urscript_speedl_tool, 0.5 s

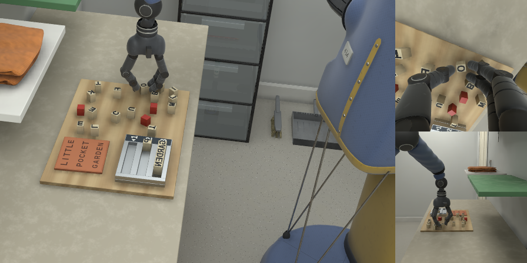R -65 1100 1656, -1 100 1, 97 0 23, 25, tips 0 -25 177, 15 23 178, -15 22 178. Base. Camera 1148, 5 61 79, 100 -9 0

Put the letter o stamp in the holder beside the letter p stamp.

speedl(in_tool([0.000, 0.000, 0.000, 0.00, 0.00, 0.00]), a=5)
rq_move(234)
set_thumb([0.000, 0.014, -0.002])
set_index([0.000, -0.010, -0.002])
set_middle([0.000, -0.007, -0.002])
set_base([0.000, 0.000, 0.000])
